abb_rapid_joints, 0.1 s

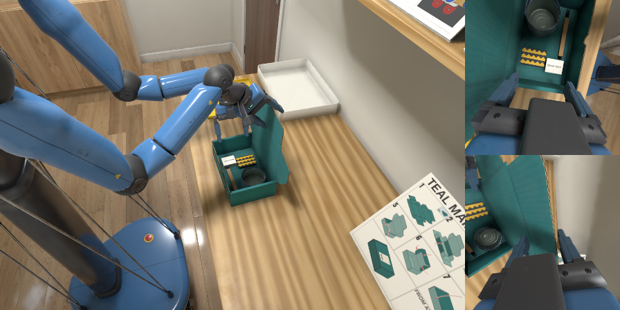R joints -29 16 101 -20 -77 -64, 619 -7 276, 71 0 -71, 71 0 71, 60. L joints 0 16 77 25 -92 -89, 534 121 98, 1 -42 -91, -100 -1 0, 94. Torso joints 796. Base. Camera 323 -628 867, 18 64 -75, 96 -28 -2
T_ROB_R: MoveAbsJ [-28.6,16.2,100.8,-20.3,-76.6,-63.9], vmax, fine, tool0;
T_ROB_R: g_MoveTo 59.9;
T_ROB_L: MoveAbsJ [0.0,16.0,76.6,25.2,-92.1,-88.6], vmax, fine, tool0;
T_ROB_L: g_MoveTo 94.0;
Set_torso [796.2];
Set_base [0.0,0.0,0.0];

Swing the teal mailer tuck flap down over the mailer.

T_ROB_R: MoveAbsJ [-29.1,13.9,98.9,-23.9,-68.2,-61.2], vmax, fine, tool0;
T_ROB_R: g_MoveTo 52.9;
T_ROB_L: MoveAbsJ [-0.1,16.1,75.4,25.1,-91.0,-88.9], vmax, fine, tool0;
T_ROB_L: g_MoveTo 93.7;
Set_base [-0.1,0.0,0.0];
